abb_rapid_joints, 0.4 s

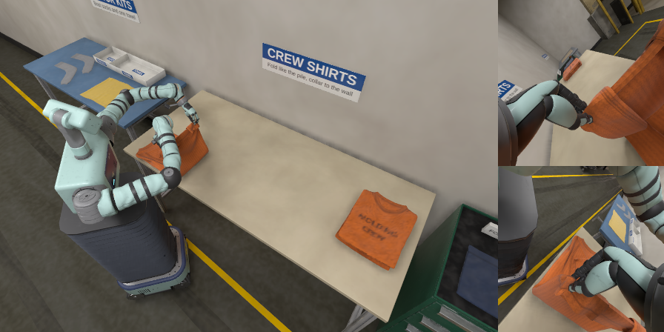R joints 94 8 -63 88 125 -92 -2, 301 175 249, 11 -15 -98, -58 79 -19, 3, tips 11 24 105, 18 39 104, 2 40 106. L joints 28 78 -11 104 122 -69 -9, 481 329 248, 13 -14 -98, -64 74 -19, 1, tips 12 -27 105, 18 -42 105, 3 -40 106. Torso joints 276. Base. Camera 534 -922 1317, 12 63 -77, 97 -23 -3
T_ROB_R: MoveAbsJ [94.0,8.1,-63.3,87.8,125.3,-91.6,-2.2], vmax, fine, tool0;
T_ROB_R: g_MoveTo 3.3;
T_ROB_R: Set_thumb [11.1,23.6,105.4];
T_ROB_R: Set_index [17.7,38.7,104.3];
T_ROB_R: Set_middle [2.4,40.3,106.0];
T_ROB_L: MoveAbsJ [27.6,78.2,-11.2,104.4,122.4,-68.8,-9.0], vmax, fine, tool0;
T_ROB_L: g_MoveTo 1.3;
T_ROB_L: Set_thumb [12.3,-27.2,104.9];
T_ROB_L: Set_index [18.1,-41.7,105.4];
T_ROB_L: Set_middle [3.1,-40.4,105.8];
Set_torso [276.2];
Set_base [0.0,0.0,0.0];

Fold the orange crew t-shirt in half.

T_ROB_R: MoveAbsJ [92.6,11.8,-62.8,89.0,126.9,-93.1,-4.2], vmax, fine, tool0;
T_ROB_R: g_MoveTo 0.0;
T_ROB_R: Set_thumb [17.0,59.4,89.5];
T_ROB_R: Set_index [14.7,18.9,92.4];
T_ROB_R: Set_middle [4.7,28.5,99.3];
T_ROB_L: MoveAbsJ [34.1,74.9,-16.2,103.2,118.5,-69.3,-5.4], vmax, fine, tool0;
T_ROB_L: g_MoveTo 0.0;
T_ROB_L: Set_thumb [16.3,-60.8,88.3];
T_ROB_L: Set_index [14.9,-20.8,94.3];
T_ROB_L: Set_middle [4.6,-29.4,98.9];
Set_base [-17.2,20.6,0.0];
